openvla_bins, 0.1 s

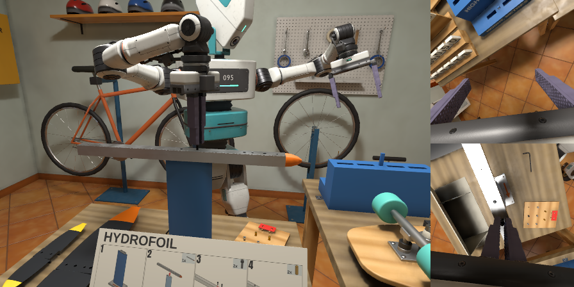R -47 -11 668, -1 96 27, 62 -21 76, 8. L 542 -165 994, 22 98 0, -81 18 55, 128. Base. Camera 588, 1 -96 -27

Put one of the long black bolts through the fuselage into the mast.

128 130 128 128 128 128 0 128 128 128 128 128 128 255 128 128 128
